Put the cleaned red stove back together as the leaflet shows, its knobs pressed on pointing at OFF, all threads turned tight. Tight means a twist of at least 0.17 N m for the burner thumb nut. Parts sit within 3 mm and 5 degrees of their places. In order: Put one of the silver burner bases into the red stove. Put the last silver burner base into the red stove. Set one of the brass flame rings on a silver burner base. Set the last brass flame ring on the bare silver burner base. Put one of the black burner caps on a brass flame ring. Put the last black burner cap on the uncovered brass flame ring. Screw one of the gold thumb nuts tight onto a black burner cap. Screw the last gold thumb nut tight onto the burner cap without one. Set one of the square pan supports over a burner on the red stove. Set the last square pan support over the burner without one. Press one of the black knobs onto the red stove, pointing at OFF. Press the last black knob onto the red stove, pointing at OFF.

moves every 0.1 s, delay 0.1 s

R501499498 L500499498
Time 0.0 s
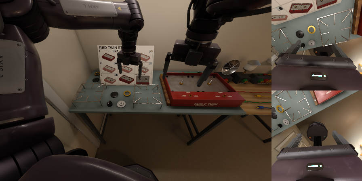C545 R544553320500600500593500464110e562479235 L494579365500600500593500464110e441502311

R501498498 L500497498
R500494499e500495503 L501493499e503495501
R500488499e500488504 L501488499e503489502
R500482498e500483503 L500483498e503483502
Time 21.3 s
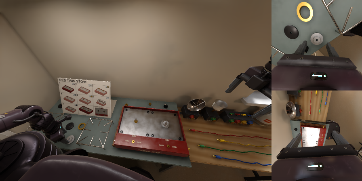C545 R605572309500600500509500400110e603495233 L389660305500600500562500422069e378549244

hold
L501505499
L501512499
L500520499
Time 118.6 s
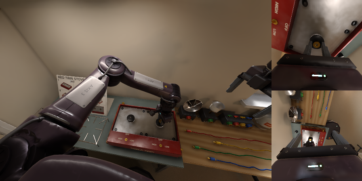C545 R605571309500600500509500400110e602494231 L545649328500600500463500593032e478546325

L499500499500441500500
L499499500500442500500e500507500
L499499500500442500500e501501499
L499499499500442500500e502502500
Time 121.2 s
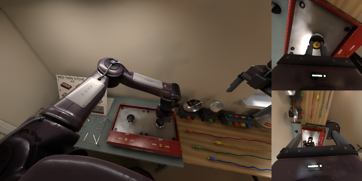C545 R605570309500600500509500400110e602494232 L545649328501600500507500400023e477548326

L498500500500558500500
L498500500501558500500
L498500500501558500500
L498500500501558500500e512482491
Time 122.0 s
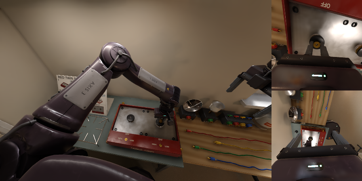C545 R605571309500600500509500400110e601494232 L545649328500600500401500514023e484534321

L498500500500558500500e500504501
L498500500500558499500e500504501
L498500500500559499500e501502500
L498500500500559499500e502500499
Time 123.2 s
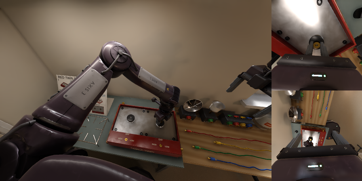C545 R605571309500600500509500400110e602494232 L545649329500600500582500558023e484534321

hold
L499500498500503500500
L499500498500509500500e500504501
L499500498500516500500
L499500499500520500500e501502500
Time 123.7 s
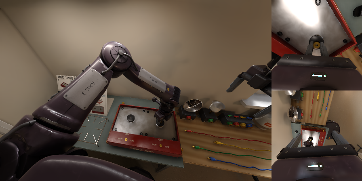C545 R605570309500600500509500400110e602494231 L545649328500600500584500555023e484534321

L498500499500520500500
L498500500500519500500
L498500500500519500500
L498500499500519500500
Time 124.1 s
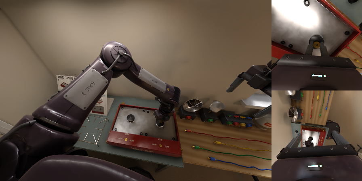C545 R605571309500600500509500400110e601494232 L545649328500600500596500526024e485533320

L498499499500518500500
L498499499500511500500
hold
L498499499500502500500
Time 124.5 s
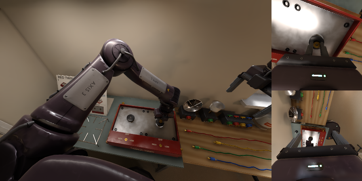C545 R605571309500600500509500400110e601494231 L545649328500600500600500504023e485531319

hold
L498499499500501500512
hold
hold
hold
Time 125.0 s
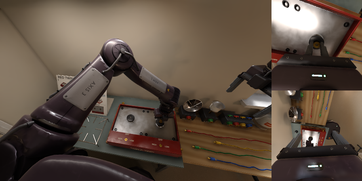C545 R605571309500600500509500400110e601494231 L545649328500600500600500504023e485531319

L499499500
hold
hold
hold
hold
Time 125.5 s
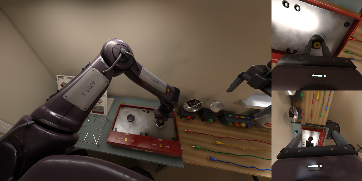C545 R605571309500600500509500400110e601494232 L545649328500600500600500503035e486531319

L498490500500499500504
L496481501500496500500
L490480506500486500500
L482485512500474500500
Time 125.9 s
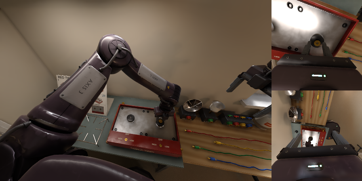C545 R605571309500600500509500400110e601494232 L544644329500600500600500509039e484529319

L475491518500462499500
L471497521500454500500
L471500520500450500500
L474500518500448500500
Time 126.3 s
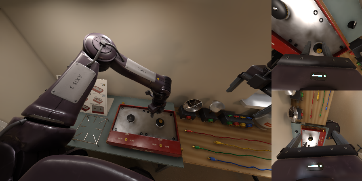C545 R605570309500600500509500400110e602494231 L533641337500600500577500564039e473529324

L476499516500448500500
L477500515500449500500
L478500515500449500500
L479500515500448500500
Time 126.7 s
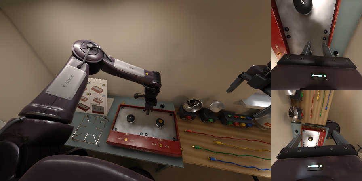C545 R605571308500600500509500400110e602494231 L523642345500600500508500600039e460535328

L480499515500448500500e483510503
L480499514500448500500e484509502
L480499513500448500500e484512502
L481500513500448500500e485511501
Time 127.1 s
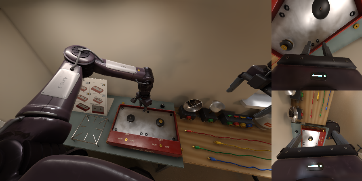C545 R605570308500600500509500400110e602494231 L514641351500600500434500575039e451539329

L481500513500448500500
L481499513500448500500
L481499514500448500500
L481500513500449500500
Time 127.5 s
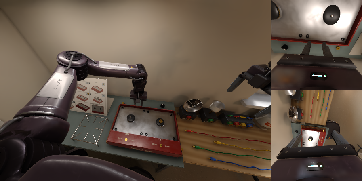C545 R605570308500600500509500400110e602494231 L506641358500600500400500505039e443543329

L481500513500449500500e492501499
L481499512500448500500e495498499
L483499512500448500500e493503499
L484502511499448500500e496505500
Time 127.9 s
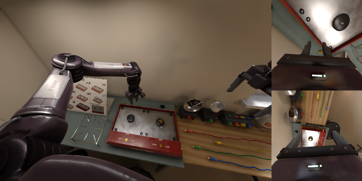C545 R605570308500600500509500400110e602494231 L499641363501600500420501440039e438545329

L485502511500448500500e497503500
L485503511500448501500e498506500
L479508513500448500500e494512499
Re498501504 L475510517500448500500
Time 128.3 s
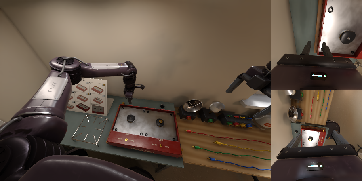C545 R605571308500600500509500400110e602494231 L491644369500600500497500400039e435548328

L474514518500449500500
L474519517500449500500e499516500
L475520519500450500500
L475523518500455500500
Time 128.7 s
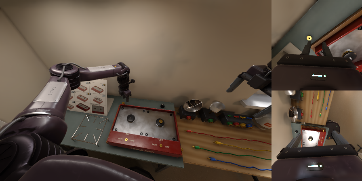C545 R605571308500600500509500400110e602494231 L480651377500600500569500428039e431555327

L482520512500470500500
L490514506500485500500
L497507501501495500500
L500501499501499500500
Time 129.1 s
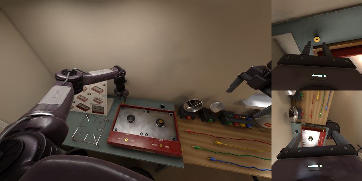C545 R605571308500600500509500400110e602494231 L473659382500600499592499460039e432561327

hold
hold
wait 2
L501499499
L502498498
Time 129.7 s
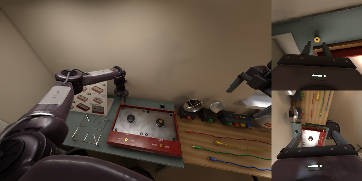C545 R605571308500600500509500400110e602494231 L473659383500600500592500460039e432562327

hold
hold
hold
L499505499
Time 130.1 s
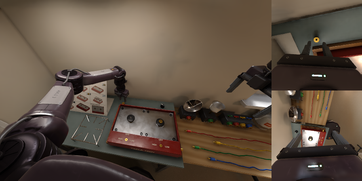C545 R605571308500600500509500400110e602494231 L474659382500600500592500460039e432561327

L499512499
L500520498
L499524498
L500521498
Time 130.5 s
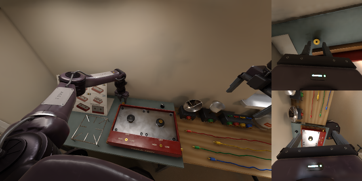C545 R605571308500600500509500400110e602494231 L473666382500600500592500460039e434564327

L500514499
L499507499
hold
hold
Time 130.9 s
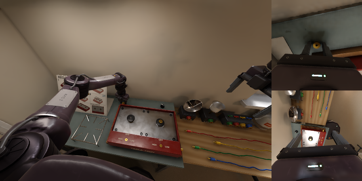C545 R605571308500600500509500400110e602494231 L473672382500600500592500460039e436568327

L500499498500500500473
hold
hold
hold
hold
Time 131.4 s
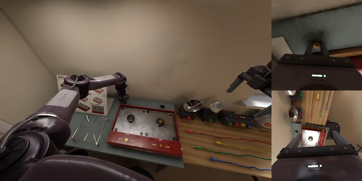C545 R605571308500600500509500400110e602494231 L473672382500600500592500460024e436568327

hold
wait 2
L500490498
L501480497
L503465491500501500500e489481501
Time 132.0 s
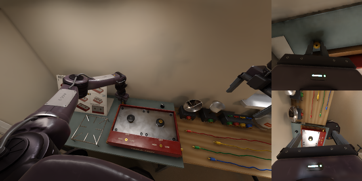C545 R605571308500600500509500400110e602494231 L473669382500600500591500460023e436567327

L506454484500502500500e483475499
L510451475500503500500e483475499
Re497502505 L514455466500504500500e486470497
Re498500505 L518470456500504500500e490475497
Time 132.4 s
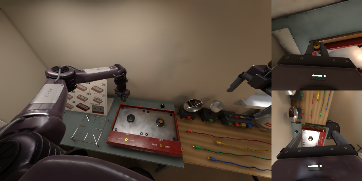C545 R605570308500600500509500400110e602494231 L477649374501600501590500456023e427556326

Re499498505 L521485448499504501500e496481498
L522496444499504501500e501490500
L523499445499504500500e502498501
L521500449499503499500e507500502
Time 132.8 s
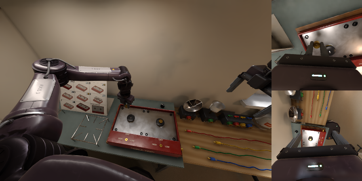C545 R605570309500600500509500400110e602494231 L485644355500600501587501451023e423548325

L518500457500502500500e507503503
Re501501504 L512504472500501500500e508505503
L505508486
L502506495
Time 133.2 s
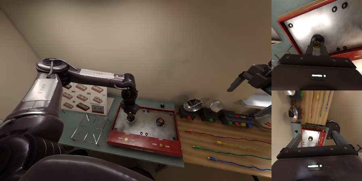C545 R605570309500600500509500400110e601494232 L493645337500600500586500449023e425549326

hold
hold
hold
hold
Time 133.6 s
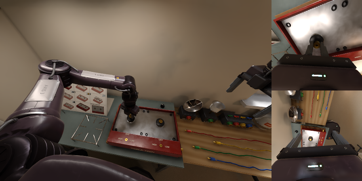C545 R605571309500600500509500400110e602494231 L493647336500600500586500449023e426550326

hold
hold
L499499500
hold
hold
